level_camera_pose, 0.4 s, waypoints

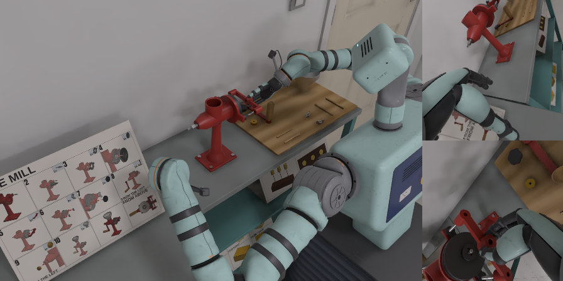R 131 770 1072, -80 2 -59, -13 97 21, 16, tips 13 24 104, 20 52 105, 5 52 105. L -73 796 678, 0 100 0, -1 0 -100, 81, tips 13 10 103, 18 -89 104, 3 -89 105. Base. Camera 1779, 0 67 75, 100 0 0
R533693518420502441487597521016t500500500i500500500m500500500 L482699420500600500499500400081t500500500i500500500m500500500 B500500500

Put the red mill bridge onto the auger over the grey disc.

R532692518419502441487597521001t502518494i499490496m500491496
